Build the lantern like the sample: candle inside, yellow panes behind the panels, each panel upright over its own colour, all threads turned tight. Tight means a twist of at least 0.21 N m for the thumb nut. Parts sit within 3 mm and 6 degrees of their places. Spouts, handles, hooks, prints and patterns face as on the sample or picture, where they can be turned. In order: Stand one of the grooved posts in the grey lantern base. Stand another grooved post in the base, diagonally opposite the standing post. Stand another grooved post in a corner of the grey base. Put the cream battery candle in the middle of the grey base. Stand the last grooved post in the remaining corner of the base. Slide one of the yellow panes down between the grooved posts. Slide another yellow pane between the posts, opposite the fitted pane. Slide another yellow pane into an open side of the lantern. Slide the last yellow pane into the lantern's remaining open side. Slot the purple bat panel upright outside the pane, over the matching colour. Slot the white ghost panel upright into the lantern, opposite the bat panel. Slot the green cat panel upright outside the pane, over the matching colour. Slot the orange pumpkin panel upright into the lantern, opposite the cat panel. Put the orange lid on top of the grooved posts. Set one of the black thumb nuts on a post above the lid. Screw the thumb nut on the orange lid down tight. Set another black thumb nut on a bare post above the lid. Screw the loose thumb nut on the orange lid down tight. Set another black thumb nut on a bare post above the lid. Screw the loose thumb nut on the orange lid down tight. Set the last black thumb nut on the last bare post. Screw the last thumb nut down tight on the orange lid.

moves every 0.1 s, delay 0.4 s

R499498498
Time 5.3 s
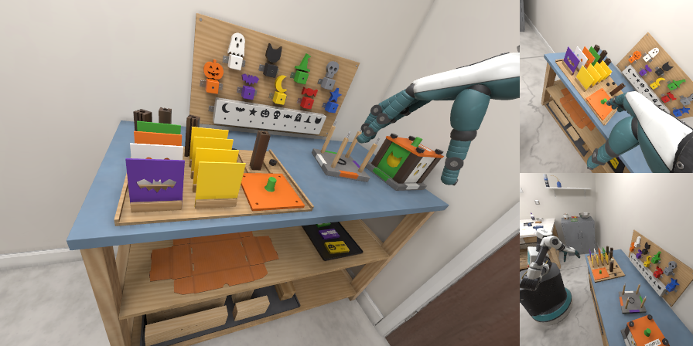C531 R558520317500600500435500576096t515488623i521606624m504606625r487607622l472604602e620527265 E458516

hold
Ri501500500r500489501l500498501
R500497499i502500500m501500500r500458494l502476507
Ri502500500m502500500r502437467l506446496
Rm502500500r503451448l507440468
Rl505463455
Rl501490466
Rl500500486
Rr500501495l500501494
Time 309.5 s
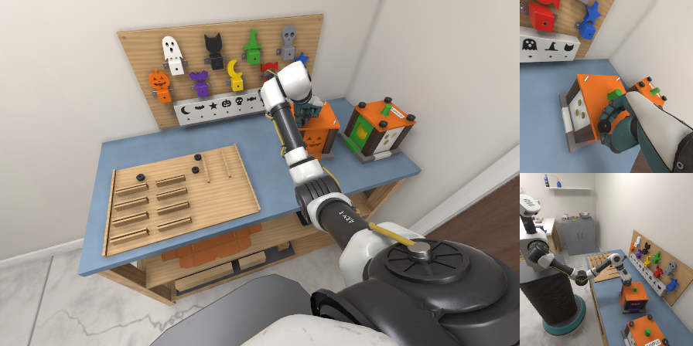C551 R539615404500600500571500570017t508530623i524561624m506563625r490541557l478541552e536605317 E471549

R500497499500509500500
Rt516524491
hold
Rt518524491
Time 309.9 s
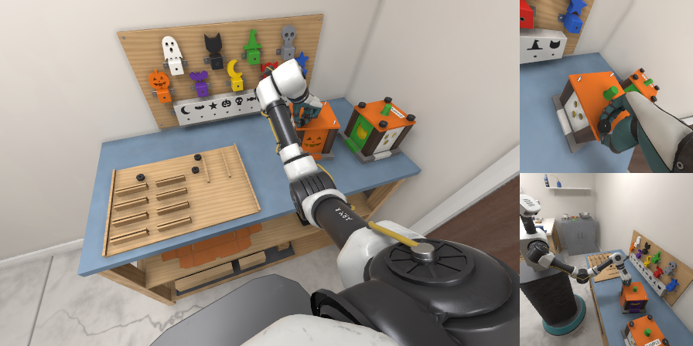C551 R539615404500600500580500560018t508530624i524561625m505563625r490542556l478542551e533603319 E471549

hold
R499498499500498500500t510513497i499495498m500493497
R499498499500493500500t499500500i500499500m500499500
R500498499500486500500t500498500i500502500m500502500
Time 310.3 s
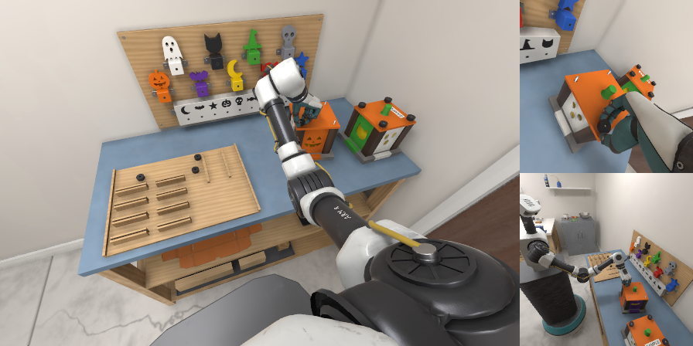C551 R540615404500600500582500557018t509530623i524561625m505563625r490543556l478542551e532602319 E471549

R500498498500479500500t500496500i500504500m500504500
R499492498500480500500t503490500i500511500m500511500r500499502l500499501
R499481498500489500500t505489500i500513500m500512500r501496503l501497503
R492475497500493500500t505493501i500509501m500508500r500499505l500499504
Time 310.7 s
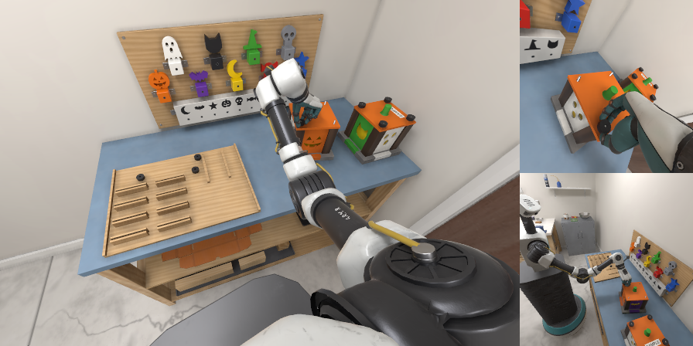C551 R539615405500600500575500566021t508528624i524563625m506564626r490543556l478542551e535604318 E471549

R480478494500490500500m501503500r500499504l501499503
R469488491500485500500t502500500r500501505l500501504
R465500489500482500500l501499504
R464510489500480500500r500501503l501499504
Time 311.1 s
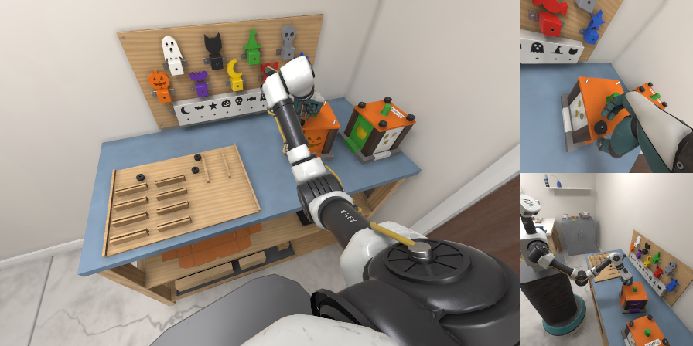C551 R538609404500600500560500580044t513517624i524575625m506576626r490540559l478540554e537604318 E471549

R463514489500480500500t501500500r500500502
R462513490500480500500l500500501
R462513490500480501500r500499501
R463512490501480501500r500499501
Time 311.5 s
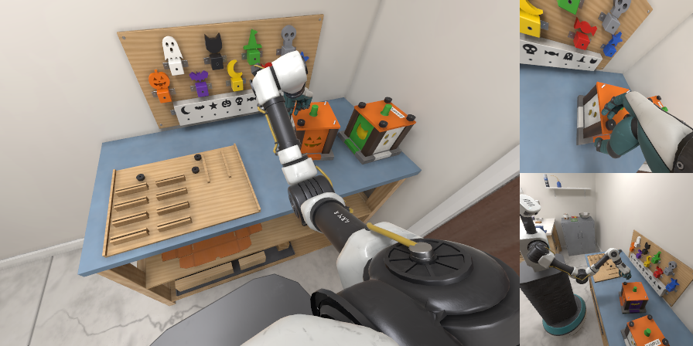C551 R525609401500600500539500592044t514517624i524576626m507576626r490541564l479539559e532607315 E471549

R464513489500481500500
R464512489500481500500
R463512490500481500500
R463513490500480501500
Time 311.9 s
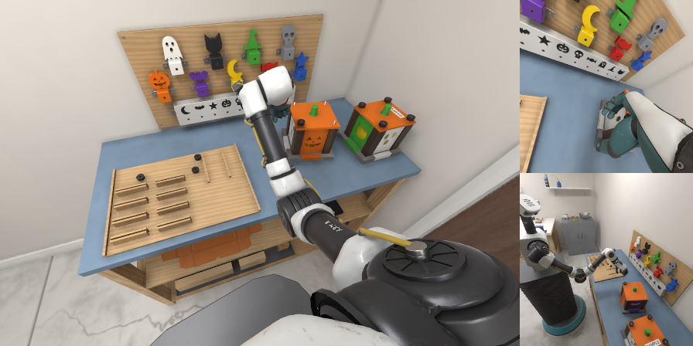C551 R509615397500600500511500599044t515517624i524576626m507576626r490540566l479539560e525612310 E471549

R463513490500480501500
R463513489500481500500
R463512489500481500500
R463512490500481500500
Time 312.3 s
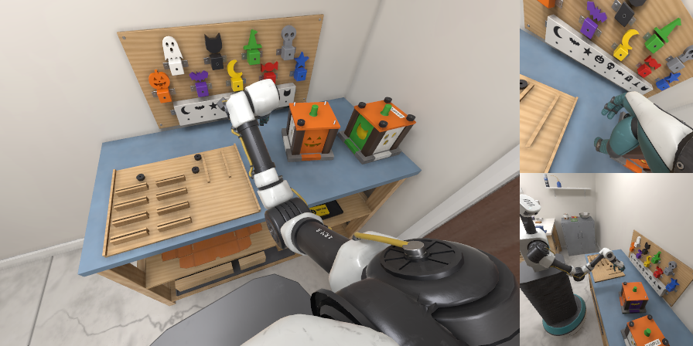C551 R494621393500600500482500598044t515517624i524576626m507576626r490540566l479539560e518614305 E471549

R464512490501480501500
R464513490501480501500
R463513489500481500500
R463512490500481500500
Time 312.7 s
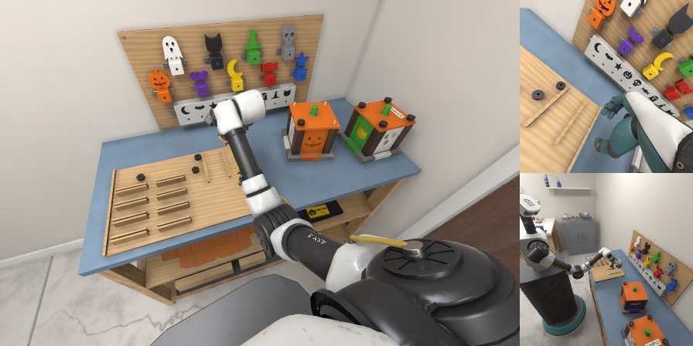C551 R479627390501600499456501590044t515517624i524576626m507576626r490540566l479539560e512614301 E471549

R463512489500480500500
R464512490500480501500
R463512490500481501500
R466512491500482501500
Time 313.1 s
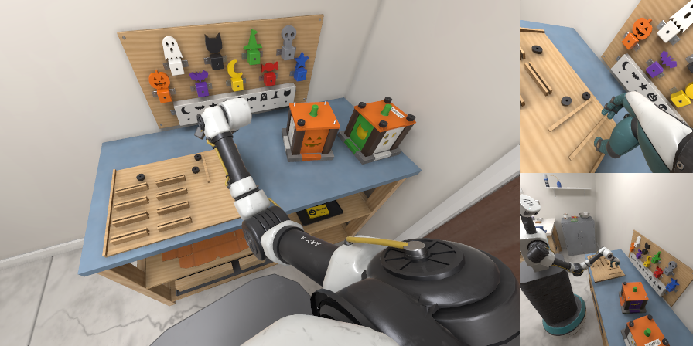C551 R463633386501600500432501573044t515517624i524576626m507576626r490540566l479539560e505612300 E471549

R470511491500484500500
R478512493501488500500
R487514495
R495513498500498501500
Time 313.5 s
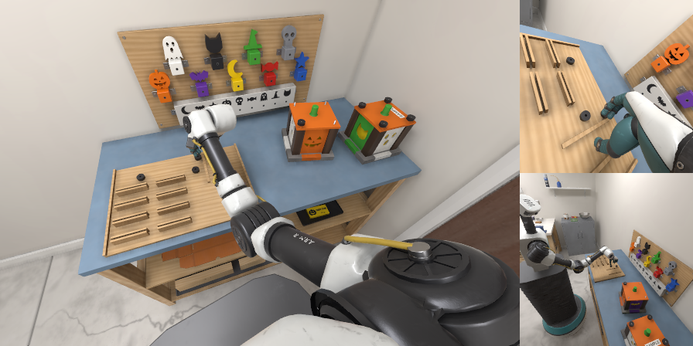C551 R449639382500600499414500552044t515517624i524576626m507576626r490540566l479539560e500608301 E471549

R499509499
R501505499
R500503498
hold
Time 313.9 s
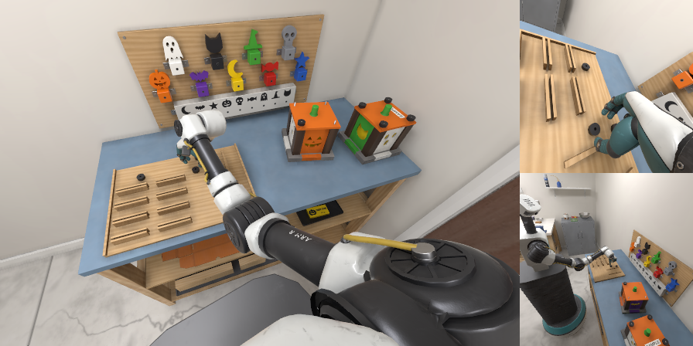C551 R442645380500600500409500542044t515517624i524576626m507576626r490540566l479539560e498606301 E471549

R499499499
hold
hold
hold
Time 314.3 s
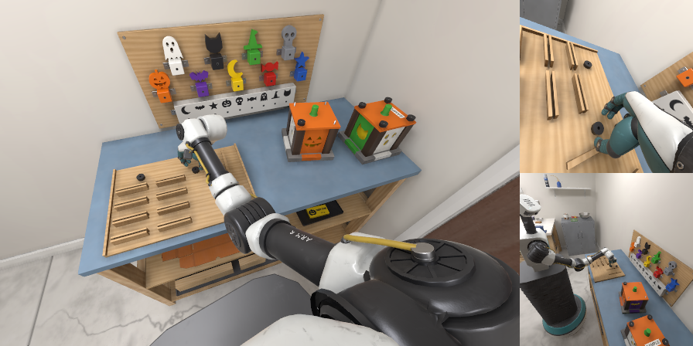C551 R442648380500600500409500542044t515517624i524576626m507576626r490540566l479539560e498606301 E471549

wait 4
R499505499501499499500t500505500i500494500m500494500
R500511499
R500513498500499500500i500494500m500494500
R500511499t500504500i500494500m500494500
R500506499i500494500m500494500
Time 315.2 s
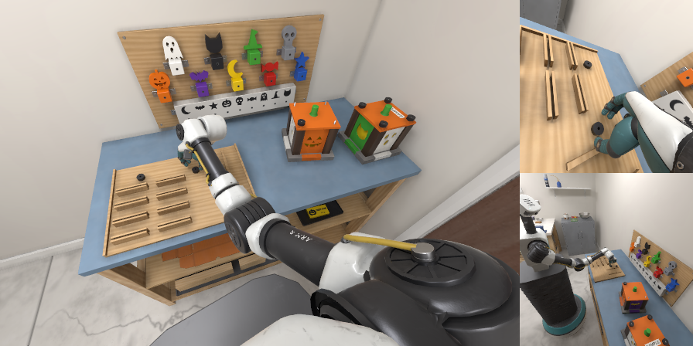C551 R442649381500600500409500541042t515518624i524575626m507575626r490540566l479539560e498606301 E471549

Rt500504500i500494499m500494499
Rt500504500i500494499m500494499
Rt500504500i500495500m500495500
Rt500499500i499501500m500496500
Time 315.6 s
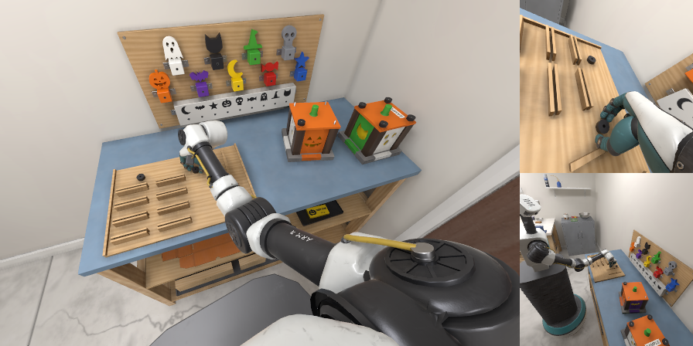C551 R442654381500600500408500540028t515524624i524566626m507567626r490540566l479539560e499606301 E471549

R499499498t500504499i499499499m500500499
Rt501511497i499497498m500498498r500500498l500501498
Rt501512497i499496499r500500497l501500497
R500498499t501510498m499496499r500500497l501501497
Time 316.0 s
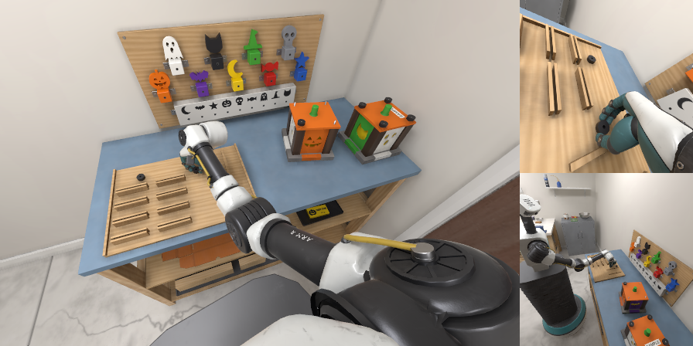C551 R442654381500600500409500540022t515525625i524562626m507562626r490540566l479539560e499606301 E471549

Ri499495499r500500497l501501497
Rt501508499r500500497
Rm500496498r500500497l500500498
R500497499
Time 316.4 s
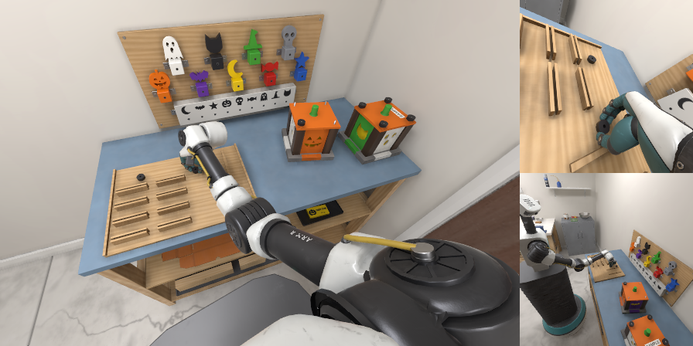C551 R442654380500600500408500540021t515527624i523563625m506562625r490540563l479539557e498606301 E471549

R500488499t500510497r500501497l500500498
R502476499i500494499l500501498
R511466501t501511497i499493498m500495498r500501498l500501498
R523463503r499501498l500501498
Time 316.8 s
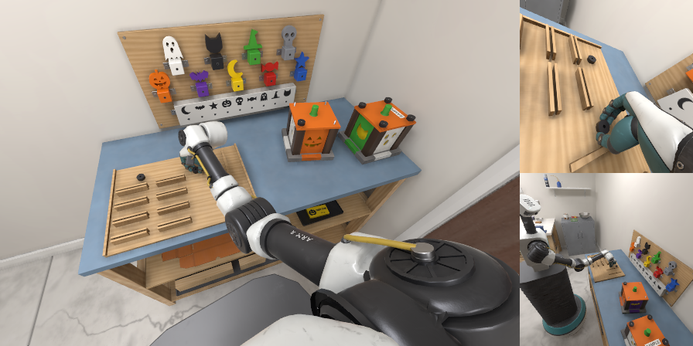C551 R442654381500600500408500540021t515527624i523563625m506562625r490540560l479540554e499606301 E471549

R537467507500501500500t501511498m500494498
R546475509500502500500t501513497i499492498m500494498r500501499
R551479510500503499500t502514497m500494498r500502499
R551480509
